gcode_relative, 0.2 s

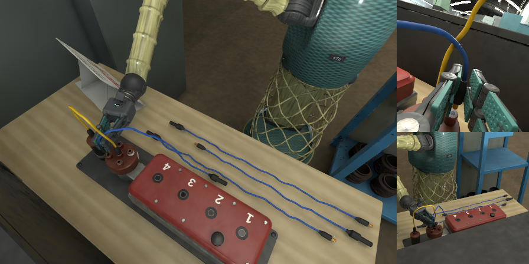R 899 -650 1041, 99 13 -6, 13 -99 0, 15. Camera 1123 -275 1566, -55 -20 -81, -35 94 1

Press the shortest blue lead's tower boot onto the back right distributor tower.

G91 G1 X-0.6 Y-0.7 Z-3.7 A-0.1 B0.5 C0.5 S8.1
